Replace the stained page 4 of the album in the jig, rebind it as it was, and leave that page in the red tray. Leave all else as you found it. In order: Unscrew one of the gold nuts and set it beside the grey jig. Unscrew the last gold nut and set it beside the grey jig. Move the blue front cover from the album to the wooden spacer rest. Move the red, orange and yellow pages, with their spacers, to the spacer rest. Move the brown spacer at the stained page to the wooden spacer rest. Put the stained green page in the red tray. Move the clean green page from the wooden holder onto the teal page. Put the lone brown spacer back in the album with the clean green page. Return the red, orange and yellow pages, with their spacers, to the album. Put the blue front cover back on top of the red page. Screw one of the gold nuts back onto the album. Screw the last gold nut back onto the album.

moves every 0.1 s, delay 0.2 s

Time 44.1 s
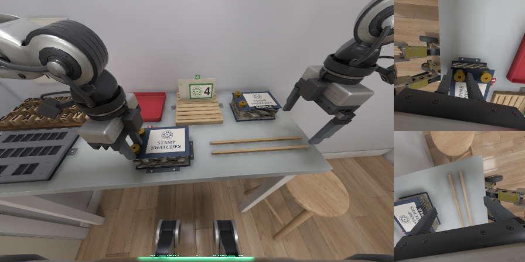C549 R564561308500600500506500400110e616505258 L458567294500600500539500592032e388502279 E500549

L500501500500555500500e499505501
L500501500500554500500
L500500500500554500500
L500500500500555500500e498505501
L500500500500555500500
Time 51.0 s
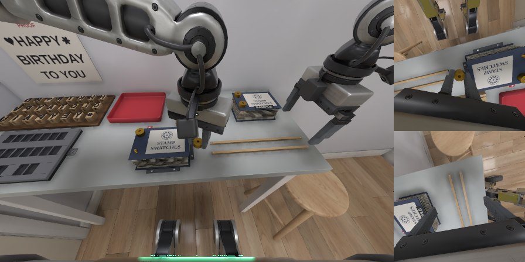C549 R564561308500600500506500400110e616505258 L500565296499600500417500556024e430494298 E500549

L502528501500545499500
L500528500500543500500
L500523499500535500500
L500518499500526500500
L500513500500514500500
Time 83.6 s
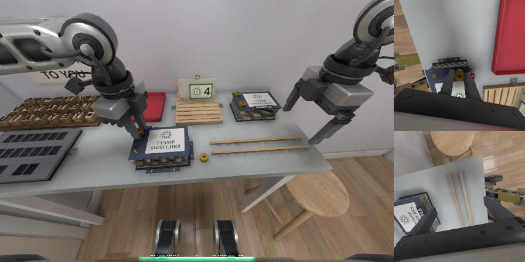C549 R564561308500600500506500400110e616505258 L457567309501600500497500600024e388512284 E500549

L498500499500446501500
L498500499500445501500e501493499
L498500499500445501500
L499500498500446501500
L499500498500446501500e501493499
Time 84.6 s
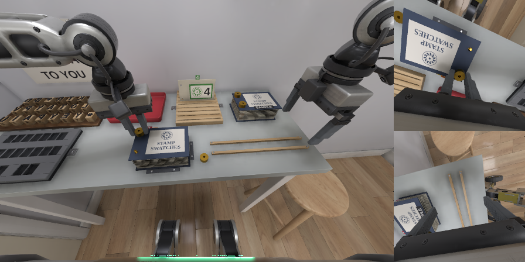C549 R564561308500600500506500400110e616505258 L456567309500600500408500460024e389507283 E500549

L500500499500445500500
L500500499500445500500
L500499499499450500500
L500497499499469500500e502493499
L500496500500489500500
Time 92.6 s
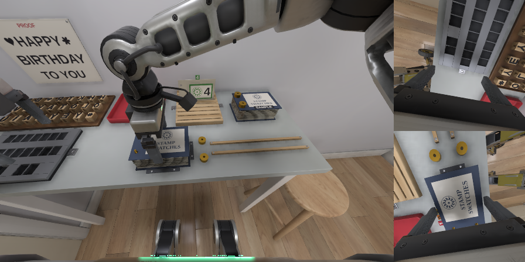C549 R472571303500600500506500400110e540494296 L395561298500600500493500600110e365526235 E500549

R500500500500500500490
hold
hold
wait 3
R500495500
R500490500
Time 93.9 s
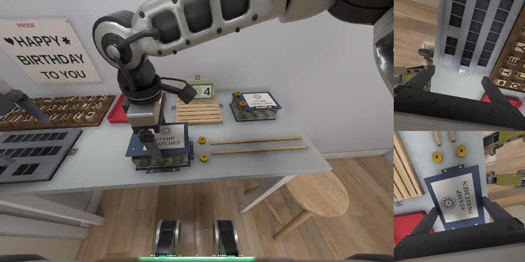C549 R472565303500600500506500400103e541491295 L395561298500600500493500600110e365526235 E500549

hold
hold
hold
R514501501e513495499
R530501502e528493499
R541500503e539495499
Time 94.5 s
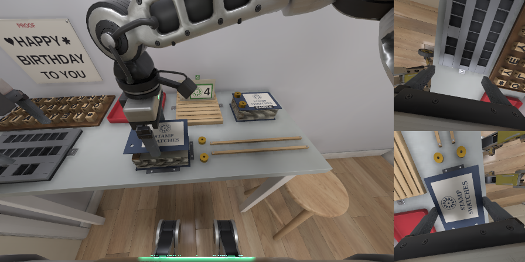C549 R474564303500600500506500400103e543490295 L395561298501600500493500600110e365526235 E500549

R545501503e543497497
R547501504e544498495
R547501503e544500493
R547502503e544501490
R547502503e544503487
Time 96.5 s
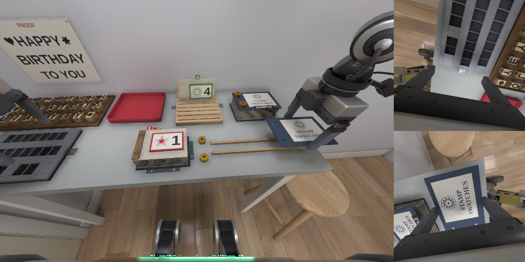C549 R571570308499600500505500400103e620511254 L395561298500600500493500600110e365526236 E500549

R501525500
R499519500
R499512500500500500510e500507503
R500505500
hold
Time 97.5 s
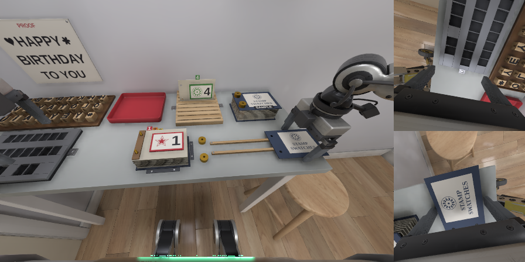C549 R573579308500600500505500400110e620515254 L395561298500600500493500600110e365526235 E500549

R491459499
R476471498
R461486497e484478523
R451496497
R448500496
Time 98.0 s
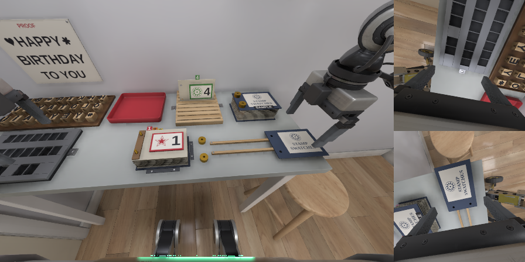C549 R563562308500600500505500400110e617507260 L395561298500600500493500600110e365526235 E500549

R446501496
R446501496e465481534
R446502496e461481532 L500500500
R446502497
R446501497
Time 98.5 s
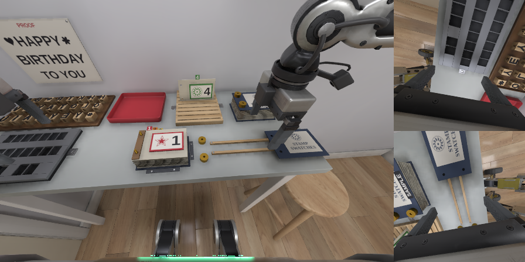C549 R533562306500600500505500400110e599496278 L395561298500600500493500600110e365526236 E500549

R446501497
R446501496e451492522
R446501496e449493518
R446501496500499501500e449496514
R447501496
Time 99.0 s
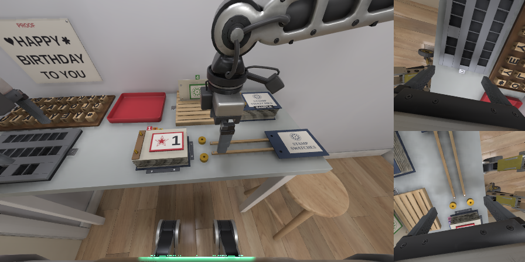C549 R504563304500600500505500400110e573491292 L395561298500600500493500600110e365526236 E500549

R448501497
R451501497
R462501498
R475501498
R488500499
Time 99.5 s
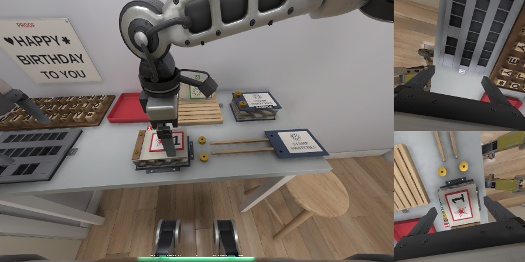C549 R477563303500600499506499400110e547492296 L395561298500600500493500600110e365526236 E500549

hold
R500500501
hold
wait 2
R500508500
R500516501501500499500
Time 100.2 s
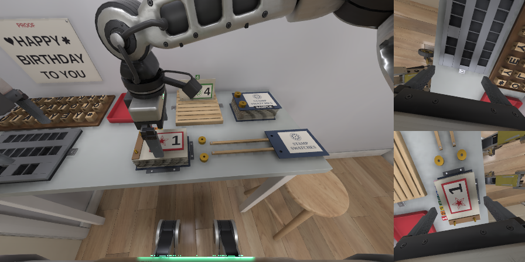C549 R474563303500600500506500400110e544493297 L395561298500600500493500600110e365526236 E500549

R500518501
R500514500
R500512500
R500511500
R500510500
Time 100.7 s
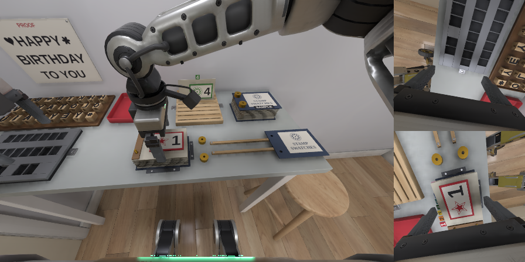C549 R474571303501600501506501400110e543496298 L395561298500600500493500600110e365526236 E500549

R500509500
hold
R500502500
R500500500500499500485
hold
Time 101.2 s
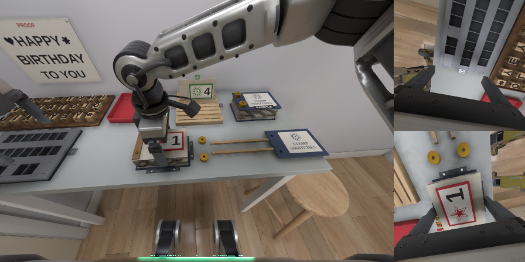C549 R474575303501600501506501400110e542498299 L395561298500600500493500600110e365526236 E500549

hold
hold
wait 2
R500494500
R500489500
R500486500
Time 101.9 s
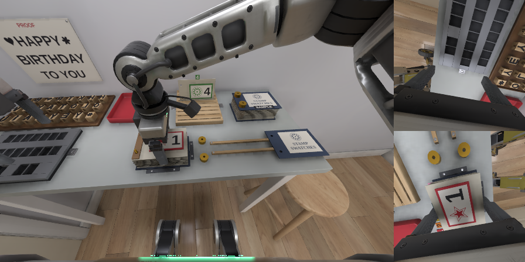C549 R474574303501600500507500400100e542498298 L395561298500600500493500600110e365526235 E500549

R500486500
R500486500e502491496
R500486500
R500486500
R500488500
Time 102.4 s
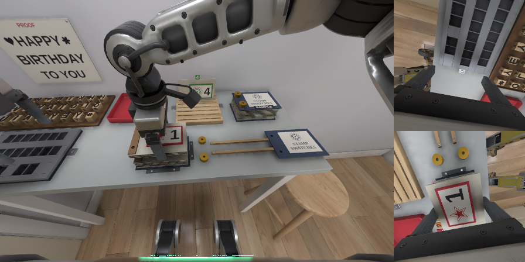C549 R474568303501600501507501400100e543494297 L395561298500600500493500600110e365526235 E500549

R500492500
hold
hold
hold
R513502501
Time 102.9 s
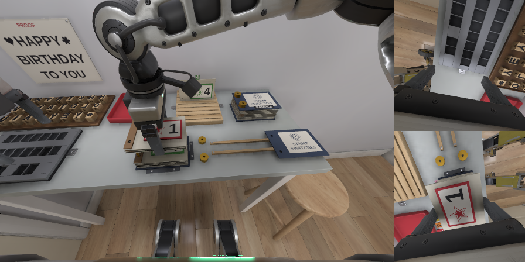C549 R474563303501600501507501400100e544492296 L395561298500600500493500600110e365526236 E500549

R528503502500501500500
R538504503
R543505503
R545505503499500500500
R546505503e543500492
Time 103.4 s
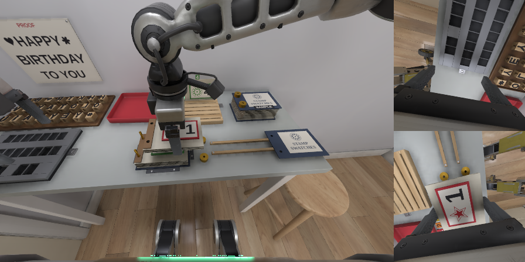C549 R489565304500600501506501400100e558492296 L395561298501600500493500600110e365526235 E500549

R546505503
R546505503500501500500
R546505503
R545505503
R545505503e539507480
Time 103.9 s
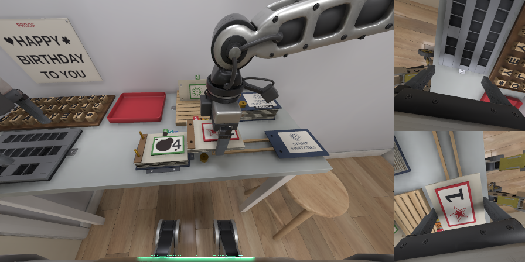C549 R514568305499600500505500400100e583494290 L395561298501600500493500600110e365526235 E500549

R544506503e536508478
R536511502e529510482
R526516501
R513520501
R504522501
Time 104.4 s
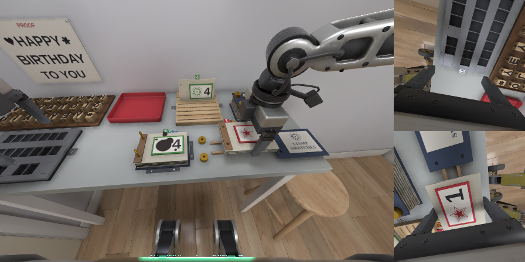C549 R536575306500600500505500400100e600500280 L395561298500600500493500600110e365526235 E500549

R500517500
R500511500500500500510
R500505500
R499502500
hold
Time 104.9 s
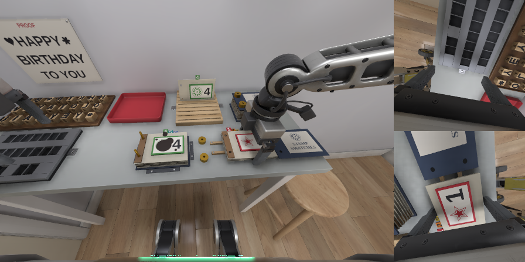C549 R536581306500600500505500400110e600504281 L395561298500600500493500600110e365526235 E500549

hold
hold
R500485500
R500471500
R498461500
R494459500e496481493
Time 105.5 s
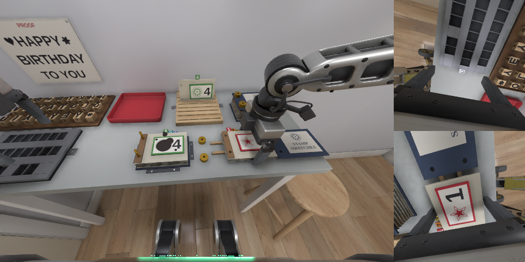C549 R536577306500600500505500400110e601501280 L395561298500600500493500600110e365526235 E500549

R481469498e485480503
R468483497e474484514
R457494497e464487521
R451500497e458490523
R450502497e454493522
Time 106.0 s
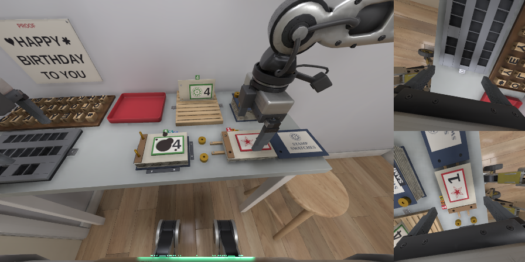C549 R523562305500600500505500400110e590492284 L395561298500600500493500600110e365526235 E500549

R450501497e454494518
R449501496e453496515
R449502496e453499513
R450501497e453501510
R450501497e453502506
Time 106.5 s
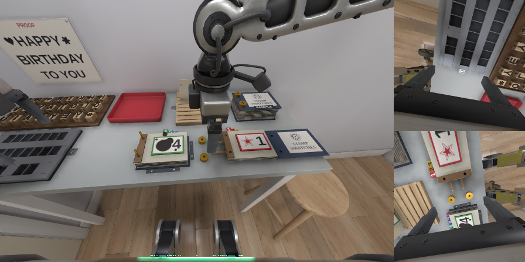C549 R498562304500600500505500400110e564490294 L395561298500600500493500600110e365525236 E500549

R449501496e452504503
R450501496e453506500
R453501497500499501500e455507497
R456501497
R466501498
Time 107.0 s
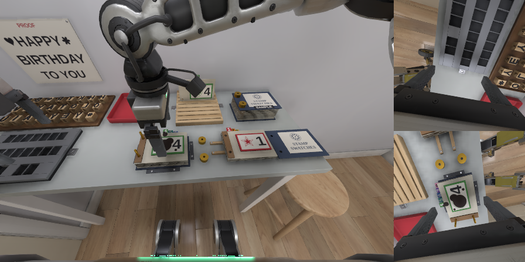C549 R470563302500600499505499400110e538492295 L395561298500600500493500600110e365526236 E500549

R477501499
R489500500
R497500500
hold
hold
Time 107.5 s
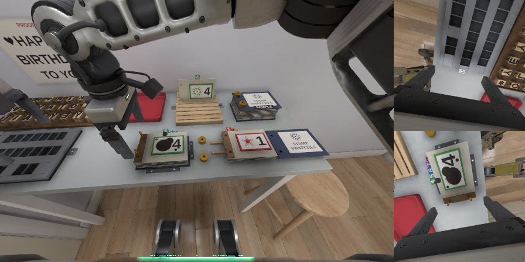C549 R457563302500600500506500400110e527495294 L395561298500600500493500600110e365526236 E500549

hold
R500510500
R500519500
R500522500500500499500
R500520500
R500517500
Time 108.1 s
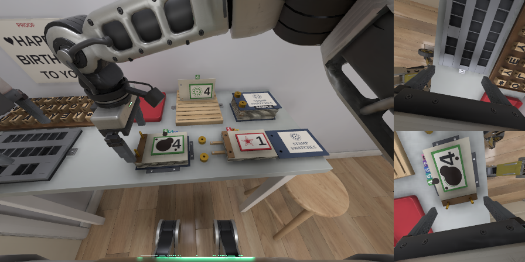C549 R457570302500600500506500400110e527498295 L395561298500600500493500600110e365526236 E500549

R500512500
hold
hold
R500500500500500500482
hold
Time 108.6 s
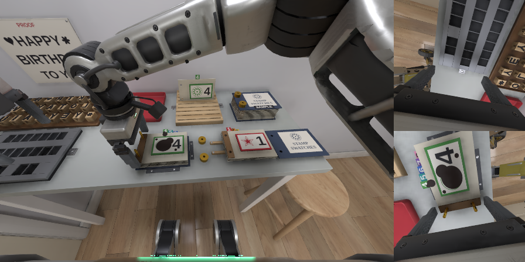C549 R457575302500600500506500400110e526500295 L395561298500600500493500600110e365526236 E500549

hold
hold
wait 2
R500494500
R500489500
R500486500
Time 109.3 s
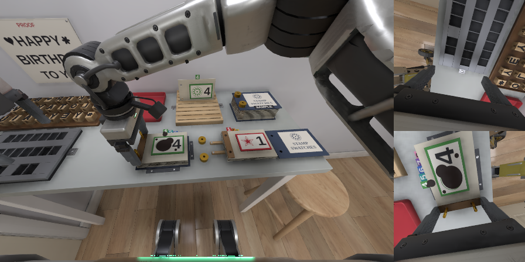C549 R457574302500600500506500400096e526500295 L395561298500600500493500600110e365526236 E500549

R500486500
R500486500
R500487500
R500487500
R500488500
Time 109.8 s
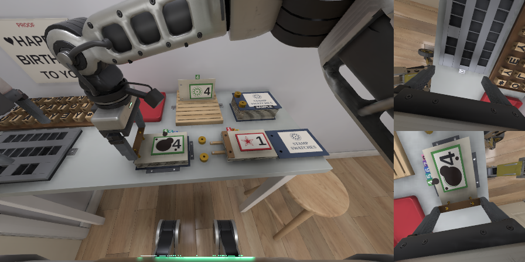C549 R457566302500600500506500400096e527496294 L395561298500600500493500600110e365526236 E500549

R500492500
hold
hold
hold
R513502501
R528505502
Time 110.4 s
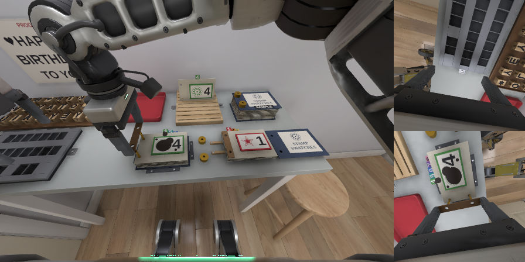C549 R457563302500600500506500400096e527495294 L395561298500600500493500600110e365526236 E500549

R539506503
R543506503500500500500e540492505
R545506503e542492502
R546507503500500500500
R546507503
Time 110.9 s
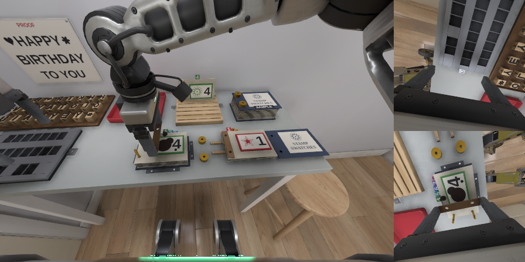C549 R477566303500600500506500400096e546492296 L395561298501600500493500600110e365526236 E500549

R546507503
R546507503
R545507503
R540509503e536502491
R534513503
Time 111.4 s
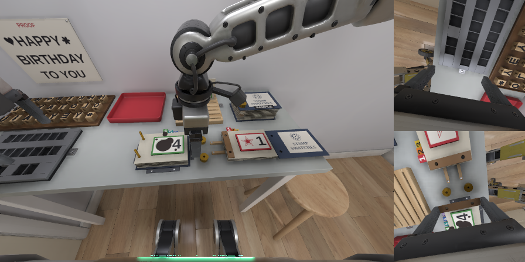C549 R500570304499600500506500400096e571493294 L395561298501600500493500600110e365526235 E500549

R520517502
R507520500
R501517500
R500511500501500500514
R500505500
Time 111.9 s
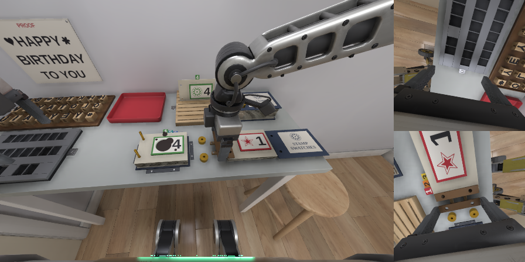C549 R512579305500600500506500400096e578497293 L395561298500600500493500600110e365526235 E500549

hold
hold
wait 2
R500488500 L514500501
R500474501 L529501502
R500463503 L541501503
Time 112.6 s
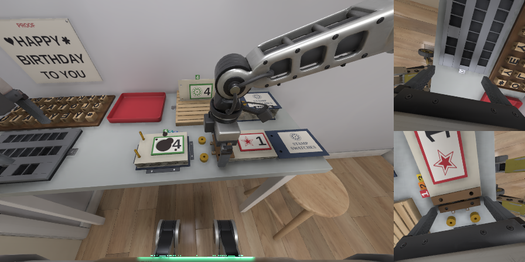C549 R512580305500600500506500400110e578496293 L396561298500600500493500600110e365525237 E500549

R500459506499501500481e504483489 L547501503
R501465517 L550502504e508488535
R501474530500500500469 L551502504
R501482540 L551501504
R501487544500500500481 L551502503
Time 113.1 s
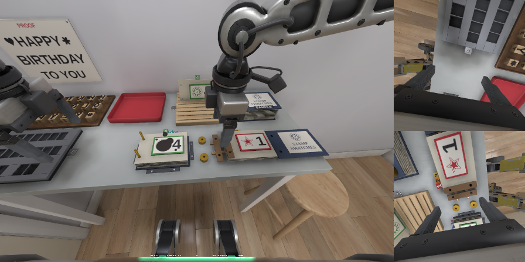C549 R512561310500600500505500400077e579490289 L420561300500600500493500600110e369520254 E500549

R501489543 L550502504
R502490540500500500492 L551501504
R501492530 L551501504
R501495520 L550502504e535488540
R500498510 L548502503
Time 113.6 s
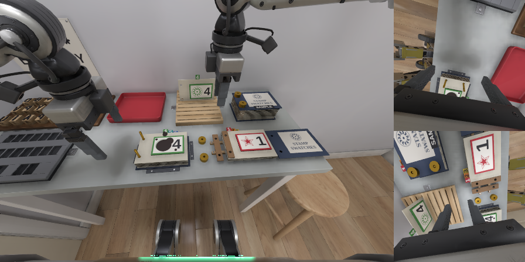C549 R513554332500600499505499400040e573494293 L448562301500600500493500600110e383515279 E500549

L544501503
L534501503
L523501502
L511500501
L503500500
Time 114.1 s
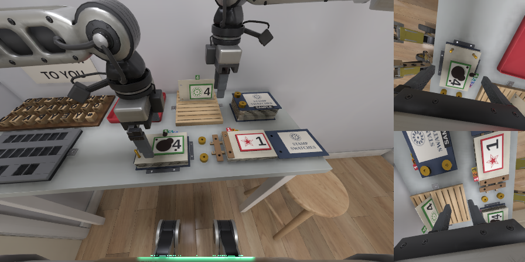C549 R513553336500600500506500400040e572494294 L471563303500600500493500600110e400511293 E500549

hold
hold
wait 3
L499500500
hold
hold
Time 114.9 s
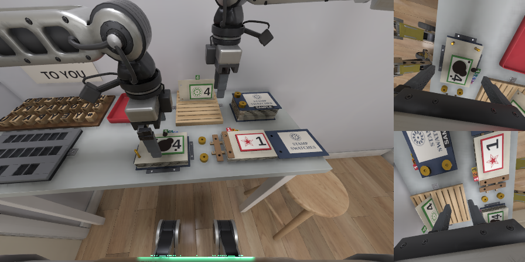C549 R513553336500600500506500400040e572494294 L472563303500600500493500600110e400511293 E500549

hold
L508510501500501500500
L515520501500501501500
L513524501
L508523501
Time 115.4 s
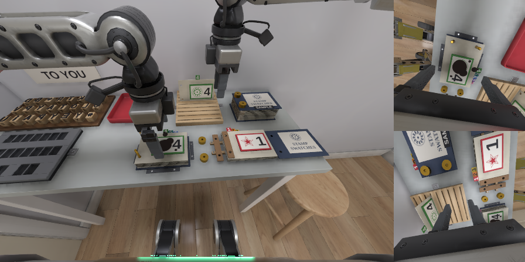C549 R513553336500600500505500400040e572494294 L475568303500600500494500600110e404513296 E500549

L503519500
L501513500
L500506500
hold
L500500500
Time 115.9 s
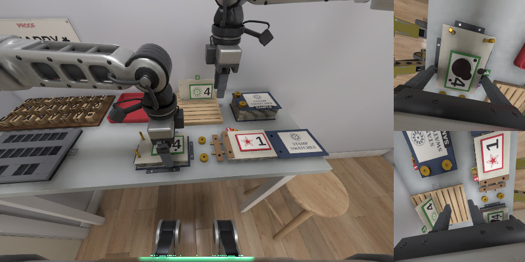C549 R513553336500600500506500400040e572494294 L478576303500600500494500600110e406517298 E500549

L500500500500500500486
hold
hold
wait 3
L500494500
L500488500
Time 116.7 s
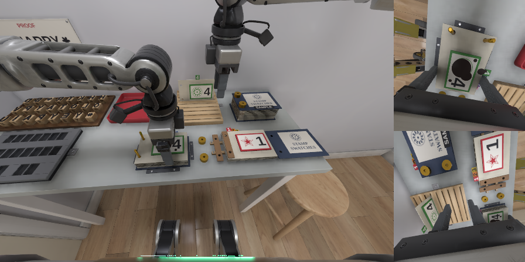C549 R513553336500600500506500400040e572494294 L478576303500600500494500600099e406518298 E500549

L500485500e499489498
L500485500
L500484500
L500484500
L500485500
